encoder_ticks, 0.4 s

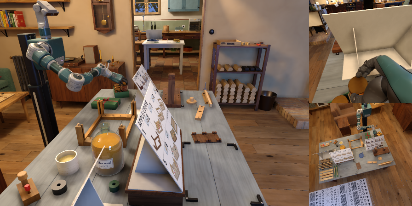R joints 58 17 -84 102 6 -73 128, 562 149 127, 32 59 -75, 91 -42 6, 39, tips 15 18 125, 24 69 125, 6 75 125, -10 43 56, -22 42 51. Torso joints 688. Base. Camera 979 -1475 656, -9 91 -40, 100 9 -1
2706,2244,1093,3212,2117,1217,3506,39,15,18,125,24,69,125,6,75,125,-10,43,56,-22,42,51,688,0,0,2048

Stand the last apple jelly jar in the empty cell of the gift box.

2696,2242,1090,3203,2104,1225,3510,24,15,37,121,23,66,124,6,60,120,-10,43,56,-21,41,52,688,0,0,2048
